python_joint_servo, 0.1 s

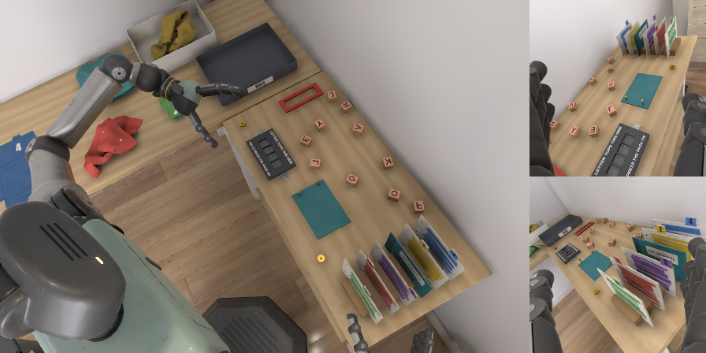R joints -37 16 60 141 -70 18 155, 365 -310 1035, 79 58 -22, 50 -81 -31, 126, tips 0 -75 145, 23 74 147, 0 74 147, -23 74 147. L joints 2 66 12 104 -66 43 109, 495 298 1088, 28 -92 -27, -91 -16 -38, 126, tips 0 76 145, 23 -74 147, 0 -74 147, -23 -74 147. Torso joints 745. Base. Camera 228 -283 1892, 23 42 -88, 69 -71 -15
right.servo_j([-0.644, 0.284, 1.051, 2.456, -1.222, 0.311, 2.708])
right.gripper.move(0.126)
right.move_thumb(0.000, -0.075, 0.145)
right.move_index(0.023, 0.074, 0.147)
right.move_middle(0.000, 0.074, 0.147)
right.move_ring(-0.023, 0.074, 0.147)
left.servo_j([0.043, 1.147, 0.213, 1.811, -1.156, 0.744, 1.904])
left.gripper.move(0.126)
left.move_thumb(0.000, 0.076, 0.145)
left.move_index(0.023, -0.074, 0.147)
left.move_middle(0.000, -0.074, 0.147)
left.move_ring(-0.023, -0.074, 0.147)
torso.move(0.745)
base.move(0.000, 0.000, 0.000)

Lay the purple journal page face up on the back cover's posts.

right.servo_j([-0.656, 0.274, 1.068, 2.462, -1.224, 0.329, 2.703])
left.servo_j([0.015, 1.142, 0.250, 1.828, -1.162, 0.743, 1.907])
base.move(0.029, 0.001, 0.020)
